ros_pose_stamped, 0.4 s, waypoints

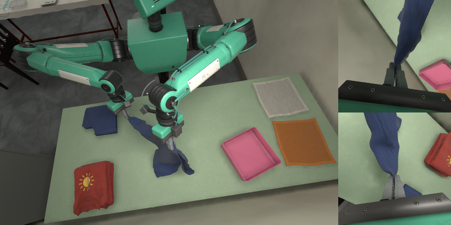R 500 -207 265, 33 0 -94, 67 -70 23, 3. L 701 -5 382, 49 0 -87, -61 71 -35, 4. Base. Camera 819 6 947, -41 0 -91, 13 99 -6
right_pose: {position: {x: 0.4997, y: -0.2071, z: 0.2647}, orientation: {x: 0.910, y: 0.379, z: 0.155, w: 0.063}}
right_gripper: {position: 0.0034}
left_pose: {position: {x: 0.7008, y: -0.0048, z: 0.3816}, orientation: {x: -0.367, y: 0.894, z: -0.097, w: 0.236}}
left_gripper: {position: 0.0041}
base: {forward: 0.0000, left: 0.0000, turn_left: 0.000}

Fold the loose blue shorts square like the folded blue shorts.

right_pose: {position: {x: 0.4595, y: -0.1777, z: 0.2340}, orientation: {x: 0.913, y: 0.385, z: 0.122, w: 0.050}}
right_gripper: {position: 0.0000}
left_pose: {position: {x: 0.6630, y: 0.0316, z: 0.3357}, orientation: {x: -0.376, y: 0.898, z: -0.087, w: 0.210}}
left_gripper: {position: 0.0061}
base: {forward: -0.0002, left: 0.0001, turn_left: 0.000}
